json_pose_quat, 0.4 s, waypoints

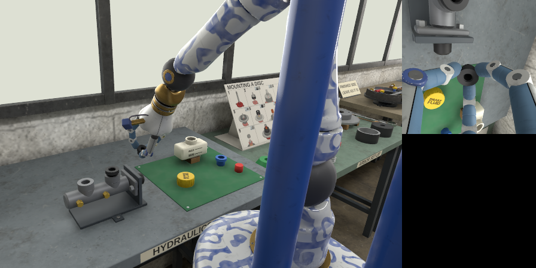R 437 208 966, 43 23 -87, 90 -18 40, 21, tips 0 -20 146, 15 9 146, -16 10 146. Camera -314 388 1315, 84 -39 -37, -40 -91 5
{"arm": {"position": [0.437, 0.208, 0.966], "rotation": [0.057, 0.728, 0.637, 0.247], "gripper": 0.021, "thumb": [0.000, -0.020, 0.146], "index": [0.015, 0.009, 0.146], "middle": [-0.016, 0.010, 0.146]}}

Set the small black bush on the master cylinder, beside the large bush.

{"arm": {"position": [0.403, 0.316, 0.981], "rotation": [-0.006, 0.778, 0.618, 0.113], "gripper": 0.006, "thumb": [0.000, -0.002, 0.137], "index": [-0.005, -0.002, 0.133], "middle": [0.005, -0.005, 0.132]}}
